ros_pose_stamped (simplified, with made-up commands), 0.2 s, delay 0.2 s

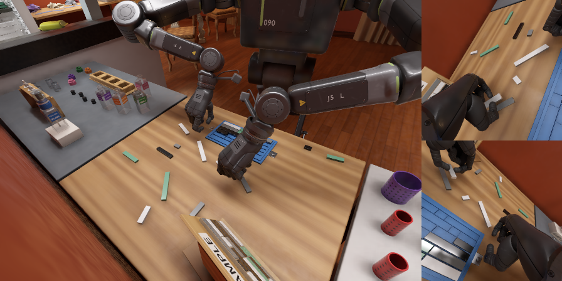R 317 -172 34, -10 2 -99, 98 -19 -11, 10, tips 17 29 107, 18 65 108, 6 43 74, -10 40 65, -21 39 59. L 462 5 33, -11 11 -99, -72 67 15, 3, tips 18 -33 106, 18 -58 108, 7 -44 65, -10 -42 57, -22 -41 52. Base. Camera 809 127 490, -64 -37 -67, -45 89 -6
right_pose: {position: {x: 0.3174, y: -0.1725, z: 0.0338}, orientation: {x: -0.769, y: -0.636, z: 0.034, w: 0.040}}
right_gripper: {position: 0.0097}
right_thumb: {thumb_x: 0.0175, thumb_y: 0.0294, thumb_z: 0.1068}
right_index: {index_x: 0.0180, index_y: 0.0648, index_z: 0.1078}
right_middle: {middle_x: 0.0061, middle_y: 0.0434, middle_z: 0.0744}
right_ring: {ring_x: -0.0096, ring_y: 0.0399, ring_z: 0.0655}
right_little: {little_x: -0.0210, little_y: 0.0391, little_z: 0.0593}
left_pose: {position: {x: 0.4623, y: 0.0046, z: 0.0328}, orientation: {x: 0.397, y: -0.915, z: -0.073, w: 0.026}}
left_gripper: {position: 0.0026}
left_thumb: {thumb_x: 0.0179, thumb_y: -0.0334, thumb_z: 0.1064}
left_index: {index_x: 0.0183, index_y: -0.0579, index_z: 0.1083}
left_middle: {middle_x: 0.0067, middle_y: -0.0440, middle_z: 0.0648}
left_ring: {ring_x: -0.0097, ring_y: -0.0416, ring_z: 0.0574}
left_little: {little_x: -0.0219, little_y: -0.0412, little_z: 0.0517}
base: {forward: 0.0000, left: 0.0000, turn_left: 0.000}

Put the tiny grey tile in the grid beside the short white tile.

right_pose: {position: {x: 0.3784, y: -0.2294, z: 0.0316}, orientation: {x: -0.761, y: -0.646, z: 0.038, w: 0.045}}
right_thumb: {thumb_x: 0.0176, thumb_y: 0.0292, thumb_z: 0.1068}
right_index: {index_x: 0.0180, index_y: 0.0648, index_z: 0.1077}
right_middle: {middle_x: 0.0060, middle_y: 0.0435, middle_z: 0.0741}
right_ring: {ring_x: -0.0096, ring_y: 0.0400, ring_z: 0.0653}
right_little: {little_x: -0.0213, little_y: 0.0392, little_z: 0.0584}
left_pose: {position: {x: 0.3460, y: 0.0248, z: 0.0346}, orientation: {x: 0.564, y: -0.820, z: -0.084, w: 0.043}}
left_gripper: {position: 0.0000}
left_thumb: {thumb_x: 0.0182, thumb_y: -0.0375, thumb_z: 0.1042}
left_index: {index_x: 0.0195, index_y: -0.0538, index_z: 0.1066}
left_ring: {ring_x: -0.0098, ring_y: -0.0410, ring_z: 0.0580}
left_little: {little_x: -0.0214, little_y: -0.0408, little_z: 0.0520}
base: {forward: -0.0001, left: -0.0001, turn_left: 0.000}
